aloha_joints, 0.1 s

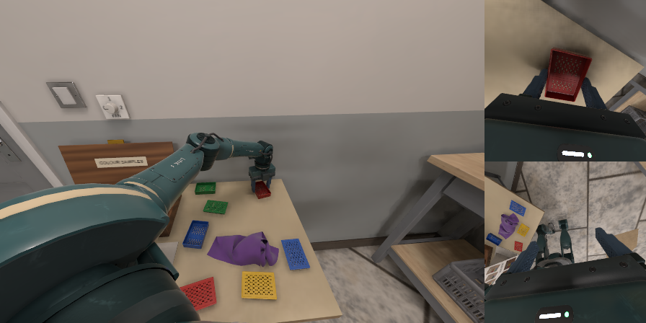R joints 155 40 -121 99 -42 100 -130, 365 -201 453, 0 0 -100, 0 -100 0, 110. L joints 83 34 -111 44 -76 68 -113, 598 362 22, 1 0 -100, 85 -52 1, 64. Torso joints 361. Base. Head 40 33. Camera 97 57 549, 64 54 -55, 64 -77 0
[1.443, 0.586, -1.931, 0.759, -1.320, 1.191, -1.976, 0.58, 2.699, 0.702, -2.104, 1.731, -0.741, 1.743, -2.273, 1.00, 0.361, 0.000, 0.000, 0.000, 0.699, 0.577]

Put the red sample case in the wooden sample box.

[1.454, 0.593, -1.931, 0.772, -1.322, 1.198, -1.970, 0.51, 2.699, 0.702, -2.104, 1.731, -0.741, 1.742, -2.273, 1.00, 0.361, 0.000, 0.000, 0.000, 0.696, 0.576]
